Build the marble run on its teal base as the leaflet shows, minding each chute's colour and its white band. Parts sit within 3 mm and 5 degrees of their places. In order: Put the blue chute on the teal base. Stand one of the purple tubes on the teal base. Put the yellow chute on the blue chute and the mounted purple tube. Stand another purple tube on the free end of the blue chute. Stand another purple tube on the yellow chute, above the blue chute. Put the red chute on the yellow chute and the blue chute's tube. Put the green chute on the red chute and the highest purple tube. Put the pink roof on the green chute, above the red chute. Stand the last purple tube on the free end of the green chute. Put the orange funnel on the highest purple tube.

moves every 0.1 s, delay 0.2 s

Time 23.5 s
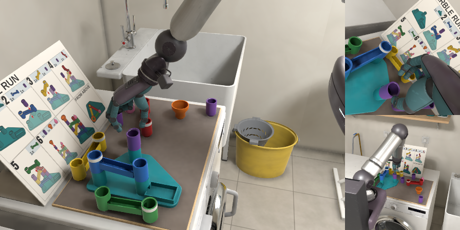C534 R469624425499600501401499487045t515516624i524577625m506577625r490540562l478539556e549502438

R446534499500523500500r500500502
R452536500500521500500l501500501
R460533500500518500500r500500501
R469526500501514501500
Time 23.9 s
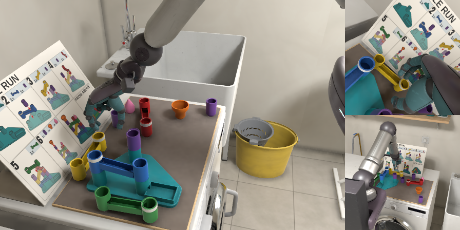C534 R452627425500600500401500511045t515517624i524576625m506577625r490540565l478540559e535506419

R478520500501511501500
R487511500
R495505500
hold
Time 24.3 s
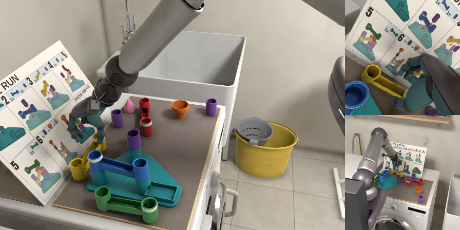C534 R439638424500600500405500531045t515517624i524576625m506577625r490540566l479540559e524522401

hold
hold
hold
hold
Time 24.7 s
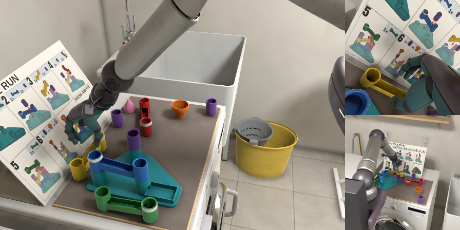C534 R439638424500600500405500532045t515517624i524576625m506577625r490540566l479540559e524522401

hold
R502500501
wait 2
R501509501t500505500i500495500m500495500
R501519501500499500500
R501527500t500505500m500495500
R500528500t500504500i500496500m500495500
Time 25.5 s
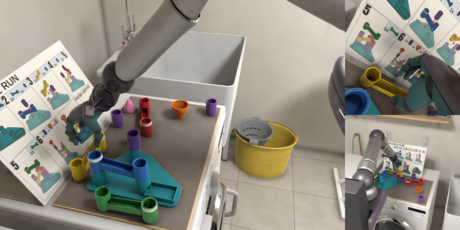C534 R439640424500600500405500532040t515519624i524574625m506574625r490540566l479540559e524523401

R501523501t500504500i500496500m500495500
R501517501t500504500i500496500m500495500
R501509501t500504500i500496500m500495500
Rt500504500i500496500m500495500
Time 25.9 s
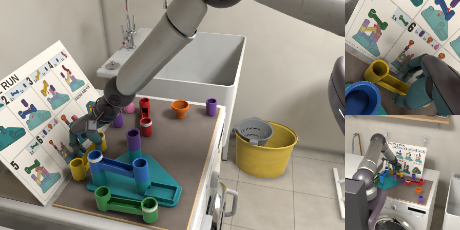C534 R438650424500600500405500531028t515525624i524568625m506567625r490540566l479540559e522532402

Rt500505500i500496500m500495500
Rt499500500i500496500m500501500
Rt500502499i499500500m500499499
Rt501509498i499497499m500495498r500500499l500500499
Rt501516496i499494498m500492497r500500497l500500497
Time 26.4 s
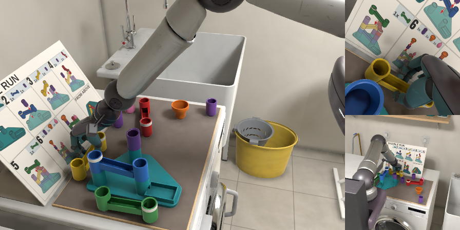C534 R438651424500600500405500531023t515526625i524564626m506565626r490540566l479540559e521533402

Rt502519494i499491497m500490496
Rr500500497
R501496501r500500497l501501498
R501483501t501518495l501501498
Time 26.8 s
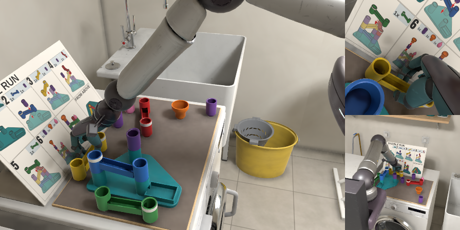C534 R439651424500600500405500531020t515529624i524564625m507564625r490540563l479540557e521533402

R501466500r500500497l500501498
R503445499500501500500
R507432497500504500500r500501497l500500498
R520431491500512500500
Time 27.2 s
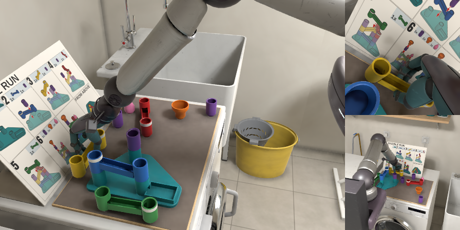C534 R438647425500600500405500531020t515529624i524564625m507564625r490540560l479541554e522529402

R535439484500522499500r500501498l500501498
R548457478500530499500
R552474477500534500500
R542494482500528500500r499501499l500500499
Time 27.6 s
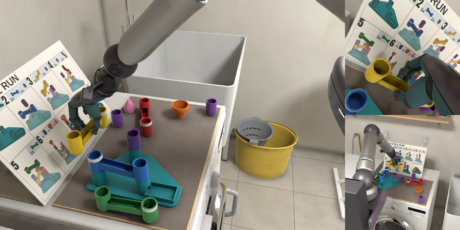C534 R446623421500600500411500546020t515529624i524564625m507564625r490541557l478541552e532508381

R528508489501519500500
R514511496501509500500
Rr500502499
hold
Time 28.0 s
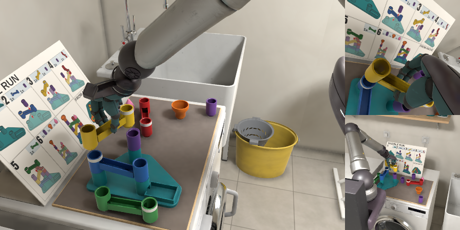C534 R459620415500600500428500570020t515529624i524564625m507564625r490542556l478542551e536510362

hold
hold
R501504500500501499500
R501508500500501498500
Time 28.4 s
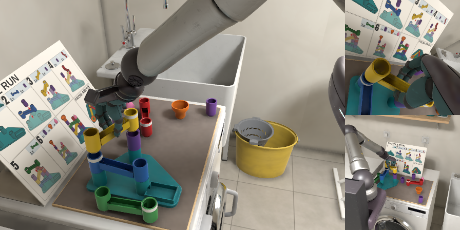C534 R460622415500600501431499572020t515529624i524564625m507564625r490543556l478542551e537512359

R501510500
R501508500
R501506500
R501506500
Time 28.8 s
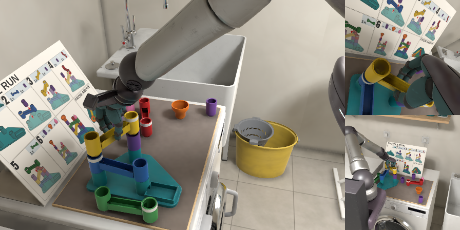C534 R460624414502600501431501573020t515529624i524564625m507564625r490543556l478542551e536514359

R501506501
R502506501
hold
hold
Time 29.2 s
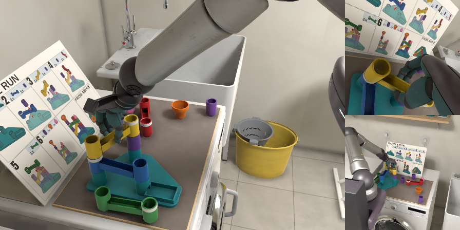C534 R460627414502600501431501572020t515529624i524564625m507564625r490543556l478542551e535516359

hold
Rt501514496i499494498m499492497
R502500501t500505499i500498499m500497499
Rt500499500i500501500m500501500
R502496501t500497500i500503500m500503500
R502483501t500495500i500505500m500505500
R502467505499498500500t500483500i500517501m500518500r500498504l501498504
R507454519499492500500t500486500i500514501m500515500l500499503
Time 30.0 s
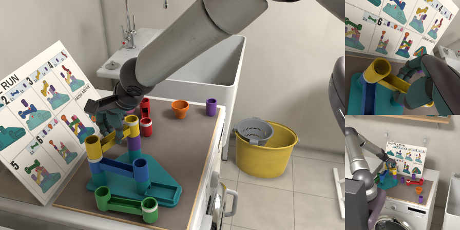C534 R460627414502600501431501573024t515527624i524566625m507566625r490543556l478542551e535516359

R512452536499485501500m499509500r500498507l501498506
R515466548500480501500r500499504l500500503
R516484550500478501500r500500504l500500503
R515500547499478500500r500500502l500500502
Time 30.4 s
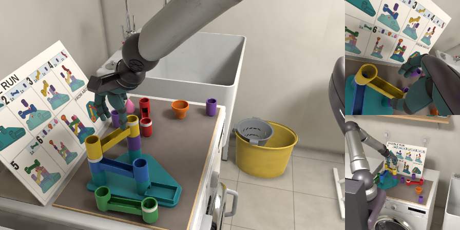C534 R462614419502600500426501567053t515513624i524581626m507582625r490541560l478540555e539503368

R514519543499480501500r500500502
R512539539499483501500r500500502
R509557527499488501500l501500501
R505563514r500499501
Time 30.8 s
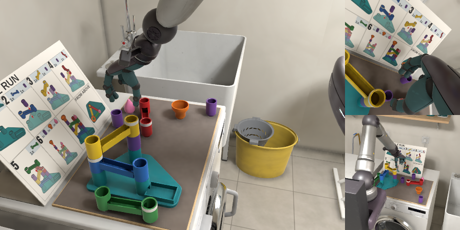C534 R466612436501600500411501546055t515512624i524581626m506581625r490541564l478539558e542492401

R503555504
R502543500
R502526500
hold
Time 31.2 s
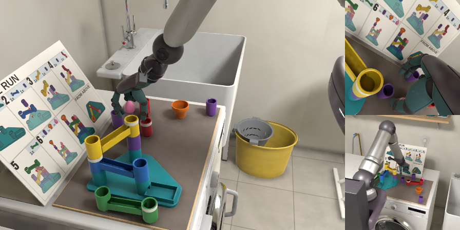C534 R468632443501600499407501536055t515512624i524581626m506581625r490540566l479539559e537504420

hold
hold
R501507500t500504500i500496500m500496500
R501514499501500501500t500505500i500495500m500495500
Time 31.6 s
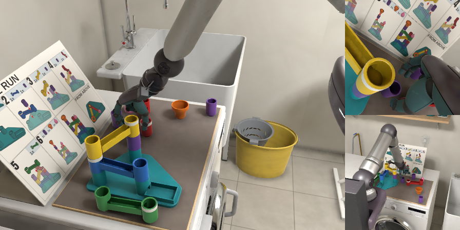C534 R469639443500600499407501536055t515512624i524581626m506581625r490540566l479539559e535509422

R501520499t500505500i500494500m500495500
R501521499t500504500i500494500m500495500
R501517500500500500500t500504500i500494500m500495500
R501512500t500504500i500493500m500495500
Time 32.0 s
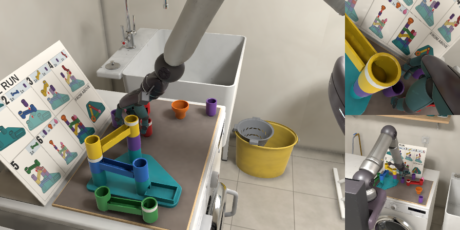C534 R469644442500600500407500536044t515516624i524575626m506576625r490540566l479539559e532514422

R501506500t500504500i500493500m500495500
R501503500t500504500i500493500m500495500
Rt500504500i500493500m500495500
Rt499500500i499498499m500495500
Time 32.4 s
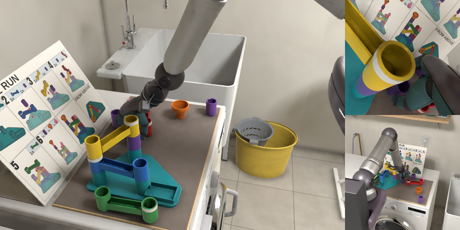C534 R469648442500600500407500536034t515520624i524568626m506570625r490540566l479539559e531516422

Rt500506499i499496499m500498499
Rt501517496i498492497m500494497r500501498l500500498
Rt503527492i498487496m500490495r500500497
Rt503528491i498486495m500488495r500500497l501500497
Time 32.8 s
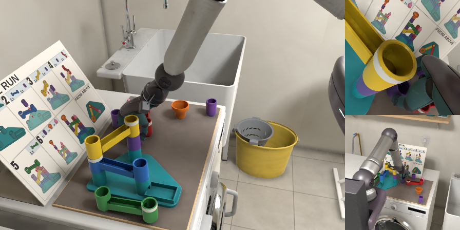C534 R469648442500600500407500536030t515521624i524564626m506567625r490540566l479539559e531517422

Ri498485495r500500497
R502497500t503527492r500500497l501501498
R506487498r500500497l500500498
R513477495500499500500m499488495r500500497l500500498
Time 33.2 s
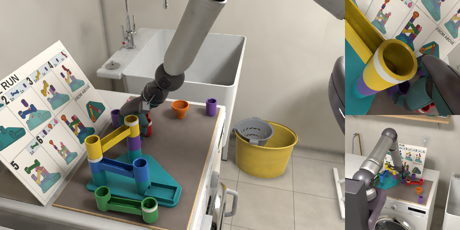C534 R469648442500600500407500536027t515523624i524564626m506567625r490540562l479540556e531517422

R530471488500498500500
R548472480500497500500r500501497l500501498
R560474474500496500500
R562474470500496500500
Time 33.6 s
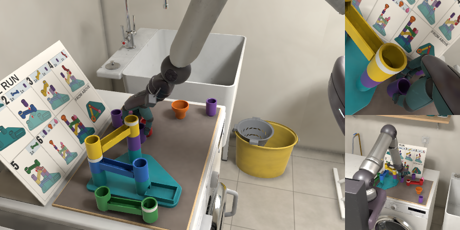C534 R475641440500600500406500535027t515523624i524564626m505566625r490540559l479540554e534510422

R554471463500495500500r499501499l500501499
R542468455500495500500
R517467447500494499500
R493468444500494499500m500488496r500502499l500500499
